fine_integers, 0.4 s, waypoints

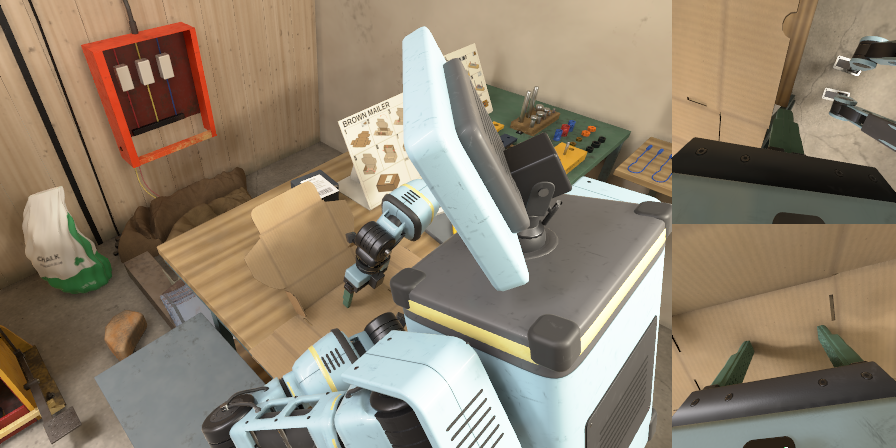R 440 -69 866, 19 0 -98, 0 -100 0, 90. L 265 74 849, 24 -10 -97, -97 -2 -24, 0. Base. Camera -104 518 1760, 57 -52 -64, -69 -73 -1
44025,-6906,86632,-31253,1,-2980,8962,26504,7387,84924,-21480,21263,-3725,0,0,0,0

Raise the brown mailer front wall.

43902,-7354,85499,-31284,81,-2796,9000,27782,7417,86661,-21751,21467,-3979,0,-1,3,-3
